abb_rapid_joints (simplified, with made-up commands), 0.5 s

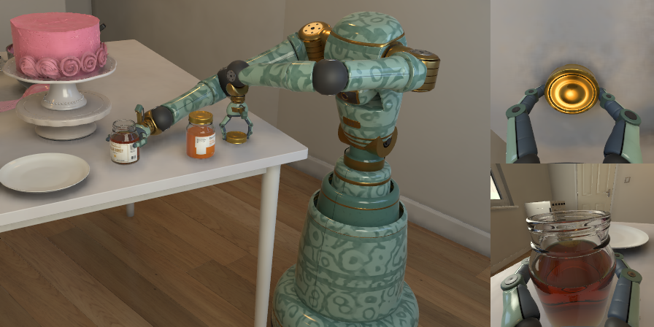R joints 74 29 -62 37 6 20 148, 701 -221 812, 93 37 0, 37 -93 0, 64, tips 0 -38 96, 0 37 97. L joints 105 -10 -101 73 -83 79 53, 392 -150 772, 0 0 -100, 87 -49 0, 51, tips 0 31 96, 0 -31 97. Torso joints 211. Camera 1499 995 1438, -64 -64 -42, -72 69 5
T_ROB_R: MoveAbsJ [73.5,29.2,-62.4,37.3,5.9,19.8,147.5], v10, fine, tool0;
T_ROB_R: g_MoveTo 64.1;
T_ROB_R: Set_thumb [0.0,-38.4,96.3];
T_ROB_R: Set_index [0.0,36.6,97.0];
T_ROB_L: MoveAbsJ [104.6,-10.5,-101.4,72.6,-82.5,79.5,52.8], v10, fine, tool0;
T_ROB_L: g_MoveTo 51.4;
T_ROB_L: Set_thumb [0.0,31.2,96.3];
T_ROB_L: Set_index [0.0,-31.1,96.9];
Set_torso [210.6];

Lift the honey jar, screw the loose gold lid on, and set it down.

T_ROB_R: MoveAbsJ [73.5,29.2,-62.3,37.3,5.9,19.9,147.5], v10, fine, tool0;
T_ROB_R: g_MoveTo 39.0;
T_ROB_R: Set_thumb [0.0,5.2,83.2];
T_ROB_R: Set_index [0.0,-19.8,66.0];
T_ROB_L: g_MoveTo 38.2;
T_ROB_L: Set_thumb [0.0,19.8,95.3];
T_ROB_L: Set_index [0.0,-13.0,94.0];
